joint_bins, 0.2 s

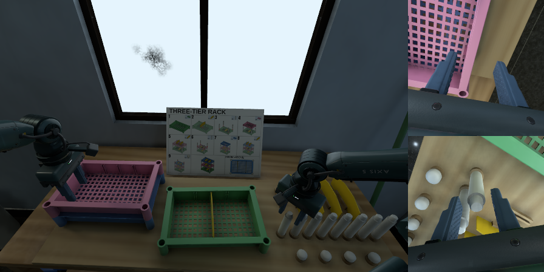R joints 85 83 -118 116 -106 61 -74, 322 -392 134, 0 1 -100, 93 36 0, 40. L joints 98 21 -124 63 -68 66 -77, 581 175 215, 0 0 -100, -92 39 0, 50. Torso joints 490. Base. Head -22 37. Camera 110 -32 673, 75 -29 -60, -37 -93 0

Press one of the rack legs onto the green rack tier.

121 123 125 123 124 119 131 93 128 128 128 128 128 128 128 117 128 128 128 128 128 128
